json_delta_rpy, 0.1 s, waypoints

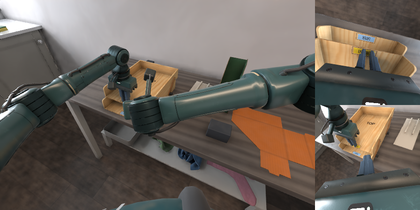R 460 135 175, 76 27 -59, 35 -94 2, 0. L 583 265 73, 1 2 -100, 25 97 2, 13. Base. Head 12 42. Camera 110 17 500, 73 15 -67, 21 -98 0

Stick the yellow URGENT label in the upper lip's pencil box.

{"right": {"position": {"x": 0.0, "y": -0.1, "z": 18.5}, "grip": 0.24}, "left": {"position": {"x": -0.1, "y": 1.0, "z": 2.0}, "rotation": {"roll": -1.0, "pitch": 0.4, "yaw": 0.0}}, "base": {"forward": 0.3, "left": 0.2, "turn_left": 0.0}, "head": {"pan": -0.7, "tilt": 0.1}}
